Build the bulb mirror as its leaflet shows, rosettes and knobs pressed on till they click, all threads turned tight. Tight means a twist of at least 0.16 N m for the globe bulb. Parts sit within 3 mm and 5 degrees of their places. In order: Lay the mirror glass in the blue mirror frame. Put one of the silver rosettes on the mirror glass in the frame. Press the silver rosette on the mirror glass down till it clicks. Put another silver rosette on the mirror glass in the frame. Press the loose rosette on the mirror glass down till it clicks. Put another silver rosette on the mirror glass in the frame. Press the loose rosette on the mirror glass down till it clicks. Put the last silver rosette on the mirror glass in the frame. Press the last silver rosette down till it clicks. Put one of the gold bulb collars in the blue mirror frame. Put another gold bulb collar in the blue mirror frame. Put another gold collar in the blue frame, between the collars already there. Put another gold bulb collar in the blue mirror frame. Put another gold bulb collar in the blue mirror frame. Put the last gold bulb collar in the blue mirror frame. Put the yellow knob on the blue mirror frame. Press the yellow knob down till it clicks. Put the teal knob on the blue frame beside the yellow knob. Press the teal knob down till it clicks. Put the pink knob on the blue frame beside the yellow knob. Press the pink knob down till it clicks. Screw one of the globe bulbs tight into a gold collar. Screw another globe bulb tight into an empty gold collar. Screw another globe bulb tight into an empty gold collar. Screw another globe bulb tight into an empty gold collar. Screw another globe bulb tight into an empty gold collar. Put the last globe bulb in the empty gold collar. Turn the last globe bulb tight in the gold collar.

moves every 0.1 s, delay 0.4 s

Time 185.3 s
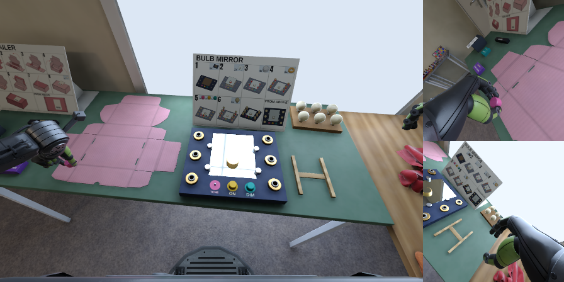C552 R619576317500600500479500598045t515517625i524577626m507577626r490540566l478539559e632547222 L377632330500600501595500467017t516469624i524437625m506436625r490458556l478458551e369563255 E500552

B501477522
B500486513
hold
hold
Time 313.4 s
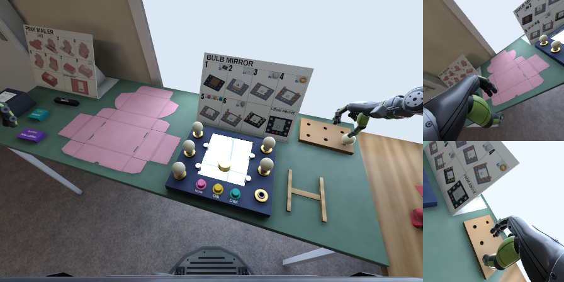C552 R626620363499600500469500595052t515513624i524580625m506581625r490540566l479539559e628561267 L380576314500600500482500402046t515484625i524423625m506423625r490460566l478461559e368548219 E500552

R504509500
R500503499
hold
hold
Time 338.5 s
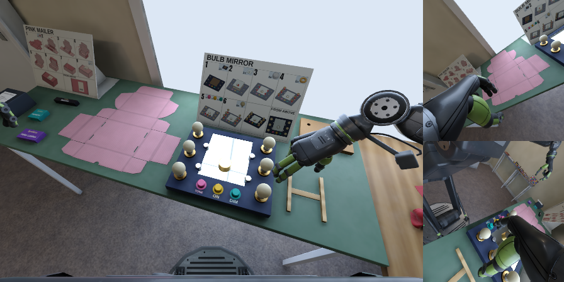C552 R560605309500600500401500485096t515489623i524606624m506605625r490540564l479538557e630557261 L380576314500600500481500402046t515484625i524423625m506423625r490460566l478461559e368548219 E500552

R517489503500512499500
R509494502500506500500l501500501
hold
R501499500
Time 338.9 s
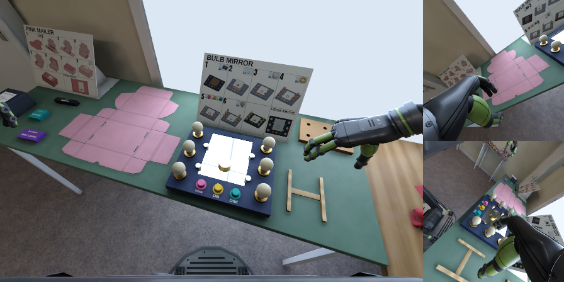C552 R577594311499600500404499527096t515488623i524606624m506607626r490540566l478538558e634551243 L380576314500600500482500402046t515484625i524423625m506423625r490460566l478461559e368548219 E500552

hold
hold
hold
hold
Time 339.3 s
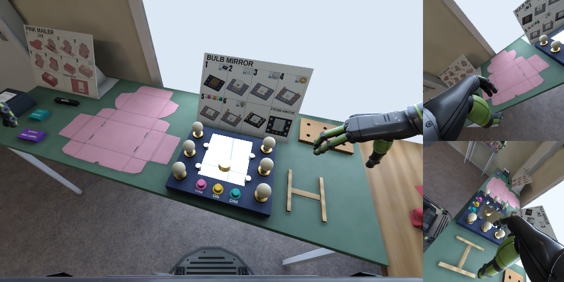C552 R580591312500600500407500535096t515488623i524606624m506607626r490540566l479539559e634550238 L380576314500600500482500402046t515484625i524423625m506423625r490460566l478461559e368548219 E500552

R500500501
hold
R500500500
hold
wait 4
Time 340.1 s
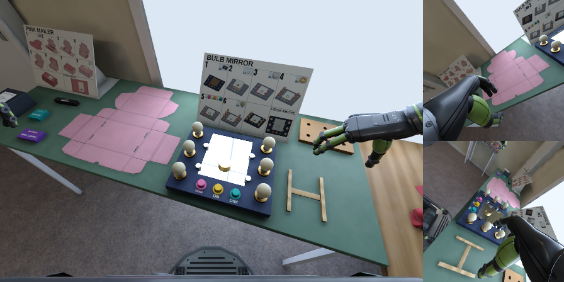C552 R580591312500600500406500535096t515488623i524606624m506607626r490540566l479539559e634550238 L380576314500600500481500402046t515484625i524423625m506423625r490460566l478461559e368548219 E500552

hold
hold
hold
hold
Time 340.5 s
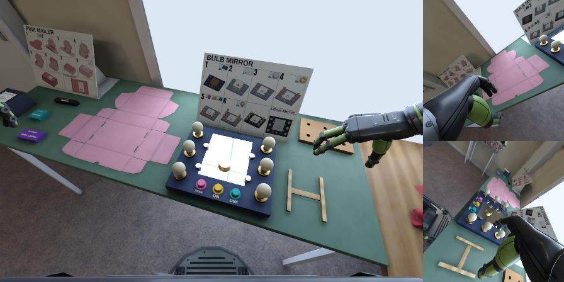C552 R580591312500600500406500535096t515488623i524606624m506607626r490540566l479539559e635550238 L380576314500600500482500402046t515484625i524423625m506423625r490460566l478461559e368548219 E500552

hold
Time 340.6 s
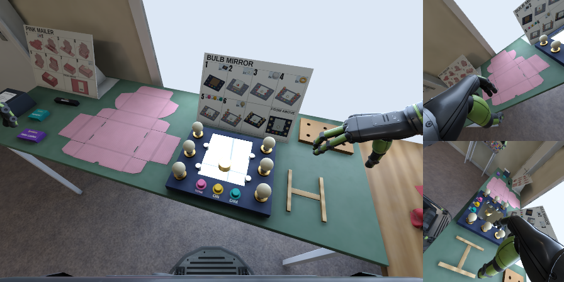C552 R580591312500600500406500535096t515488623i524606624m506607626r490540566l479539559e635550238 L380576314500600500482500402046t515484625i524423625m506423625r490460566l478461559e368548219 E500552

hold
hold
hold
hold
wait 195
done
